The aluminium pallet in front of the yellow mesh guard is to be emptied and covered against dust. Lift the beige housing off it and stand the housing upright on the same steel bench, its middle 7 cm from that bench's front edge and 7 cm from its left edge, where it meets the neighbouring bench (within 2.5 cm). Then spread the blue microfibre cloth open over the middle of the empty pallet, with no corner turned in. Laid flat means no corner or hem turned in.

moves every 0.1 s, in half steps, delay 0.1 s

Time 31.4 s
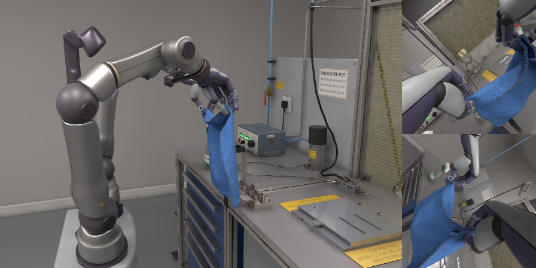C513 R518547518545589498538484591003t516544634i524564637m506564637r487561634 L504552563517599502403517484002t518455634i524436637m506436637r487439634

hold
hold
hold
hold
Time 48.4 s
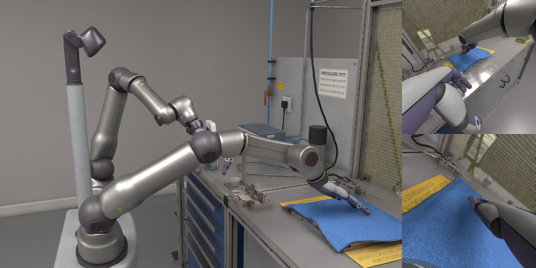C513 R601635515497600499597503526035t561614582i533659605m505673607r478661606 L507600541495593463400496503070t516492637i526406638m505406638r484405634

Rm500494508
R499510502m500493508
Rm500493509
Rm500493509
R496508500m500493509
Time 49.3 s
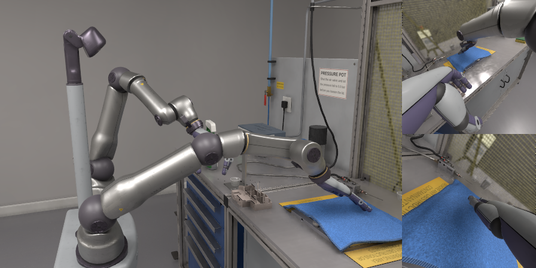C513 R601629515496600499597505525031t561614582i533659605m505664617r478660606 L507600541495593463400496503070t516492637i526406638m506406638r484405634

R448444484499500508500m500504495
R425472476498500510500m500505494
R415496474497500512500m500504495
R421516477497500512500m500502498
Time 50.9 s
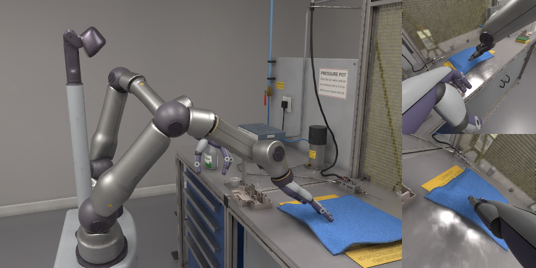C513 R566632503486599497596514525035t561614582i533659605m505674606r478661606 L507600541495593463400496503070t516492637i526406638m506406638r484405634

R485508495
Rm500490512
Rm500489512
hold
Rm500489512
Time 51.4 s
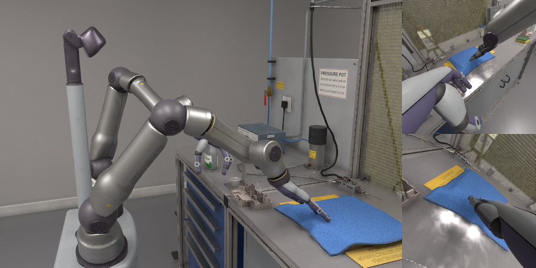C513 R564631503487599497596514525034t561614582i533659605m506671609r478661606 L507600541495593463400496503070t516492637i526406638m505406638r484405634

Rm500489511
R494512498m500489511
R491514496498500510500m500489511
R487516494495498511500m500489512
R485514494496498514500
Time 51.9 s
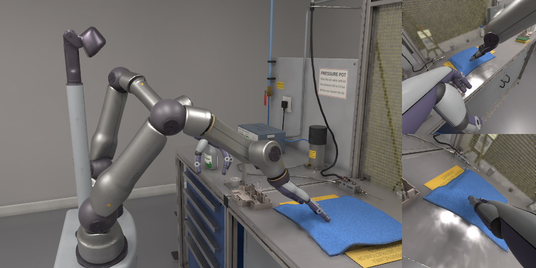C513 R564631502487599496596514525034t561614582i533659605m506671609r478661606 L507600541495593463400496503070t516492637i526406638m506406638r484405634

R485510494495500515500
R485508495495502515500m500487515
R486510496m500486515
Rm500486515
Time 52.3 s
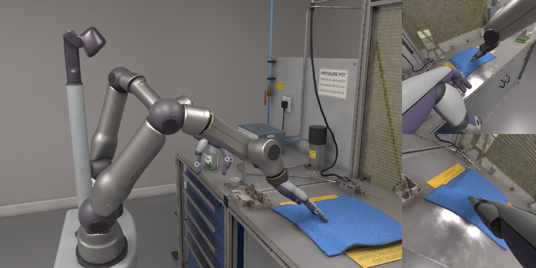C513 R562630501484599496595517525034t561614582i533659605m505672609r478661606 L507600541495593463400496503070t516492637i526406638m505406638r484405634

R494514498497500512500
Rm500486514
hold
R494514499m500486514
R492504503
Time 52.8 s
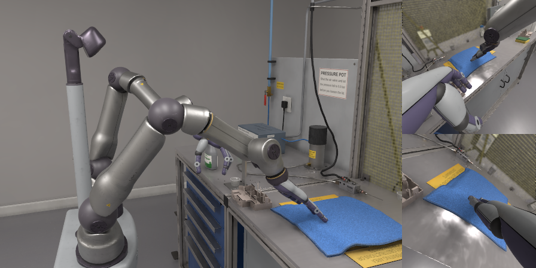C513 R562630501484599496595517525034t561614582i533659605m505670610r478660606 L507600541495593463400496503070t516492637i526406638m505406638r484405634

R495492511498500514500
R510488526500494511500
R525492543499488506500m500491508
R524508550498486504500m500497503
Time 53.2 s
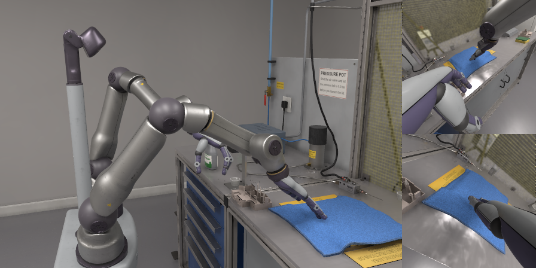C513 R562627504482598495595519527030t561614582i533659605m505662619r478660606 L507600541495593463400496503070t516492637i526406638m505406638r484405634

R516524548499486502500
R504536530501492503500m500501499
R492544509500496504500m500501499
R485540495499496508500m500499501
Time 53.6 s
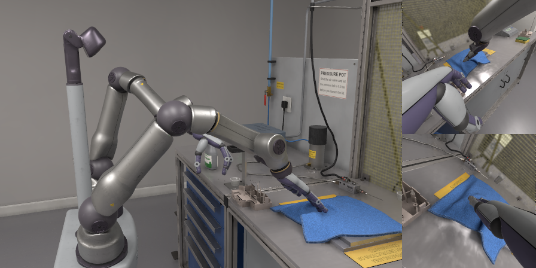C513 R566630513485599495593515534033t561614582i533659605m506668613r478660606 L507600541495593463400496503070t516492637i526406638m506406638r484405634

R482532492498496510500
R482524490497496512500m500492510
R484520491496494514500m500490513
R486518492m500488515
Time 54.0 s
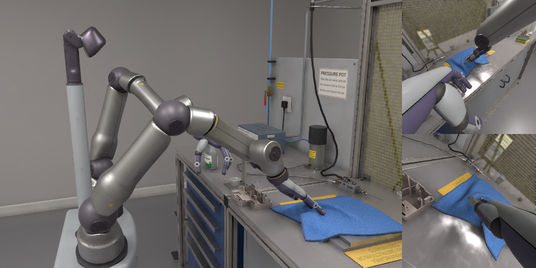C513 R564633511487599496592513537037t561614582i534659604m505675604r478662604 L507600541495593463400496503070t516492637i526406638m506406638r484405634

R487516494494498513500m500487516r500498502
Rr500497503
R492518499i500499502m500485517
Rm500484518
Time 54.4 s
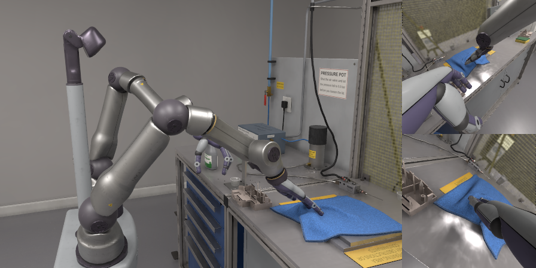C513 R563632510487599495591514539037t561614582i534660604m506675604r478661605 L507600541495593463400496503070t516492637i526406638m506406638r484405634

Ri500498502m500483519
R493520497496500514500m500482519r500498502
R493516497m500481520
R496500500497500507500m500481520
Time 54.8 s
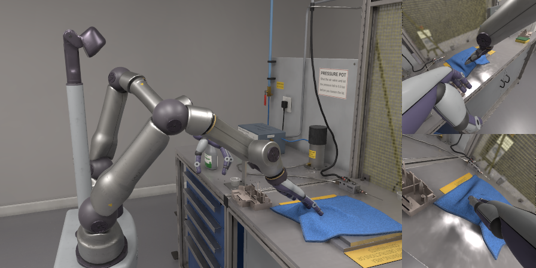C513 R563632510488599496591513539035t561614582i533658606m506673607r478660606 L507600541495593463400496503070t516492637i526406638m506406638r484405634

R502480501498502504500m500481520
R503462497498504504500i500501499m500484515r500501500
R505452489498504506500m500492507r500501499
R511456464498508506500m500504496r500501499
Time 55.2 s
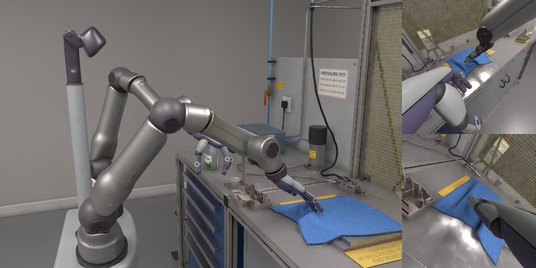C513 R563626510489599496592512537026t561614582i533658606m506655626r478660607 L507600541495593463400496503070t516492637i526406638m506406638r484405634

R522474440500512504500m500513488r500501499
R524498430499514502500m500514487
R523520436500514500500m500510490
R516538457500510500500
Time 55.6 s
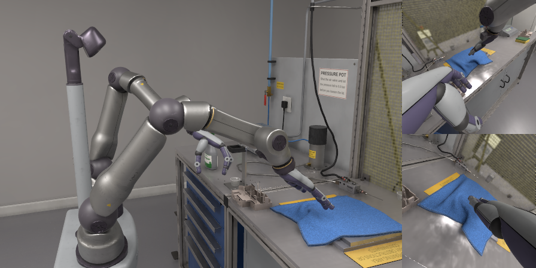C513 R567622499487599497594514530031t561614582i533659605m505666616r478661606 L507600541495593463400496503070t516492637i526406638m506406638r484405634

R510550478r500500499
R504546491498502499500m500501498
R502536494m500501498r500499500
R501520492500498500500r500500501
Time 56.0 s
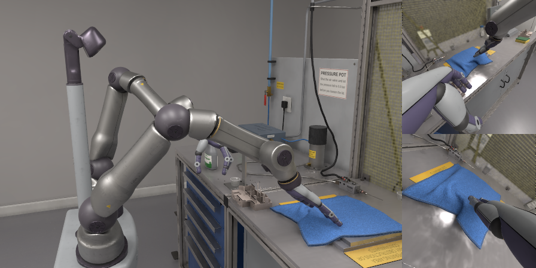C513 R570631493487599497596514526034t561614582i533659605m505671610r478661605 L507600541495593463400496503070t516492637i526406638m506406638r484405634

R501514483499496502500
R500510470498492504500m500497504
R503508458499488506500m500496505
R503508453499488506500m500494507r500500499
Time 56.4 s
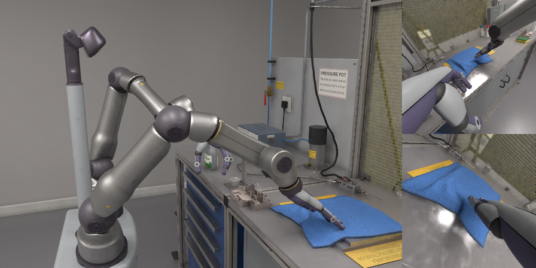C513 R571633488489599497595511530036t561614582i533659605m506675605r478661605 L507600541495593463400496503070t516492637i526406638m506406638r484405634

R504508451498488506500m500492509
R503508458498488506500m500491510r500500499
R502508466499490506500m500491511
R500508480m500491511
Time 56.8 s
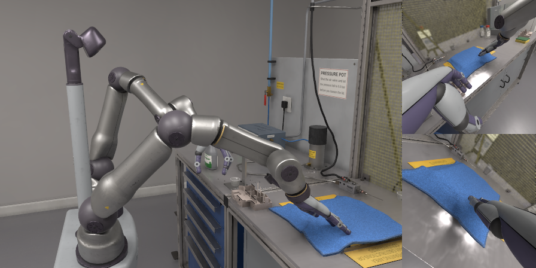C513 R572633479490599496591511539035t561614582i534659605m506673606r478662605 L507600541495593463400496503070t516492637i526406638m506406638r484405634

Rm500490512r500499501
Rm500490512
R496508498m500490512
Rm500489512
Rm500489512
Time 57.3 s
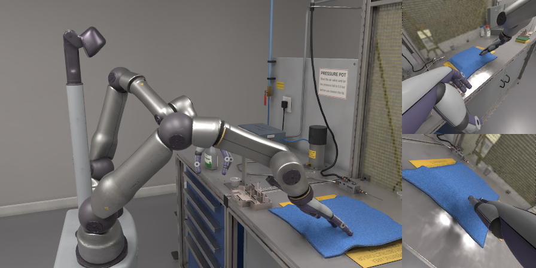C513 R573632477491600496591510540034t561614582i533659605m506671609r478661606 L507600541495593463400496503070t516492637i526406638m505406638r484405634

Rm500489512
Rm500489512
hold
R496502500m500489512
R496482500
R488460497m500490511
R476440494
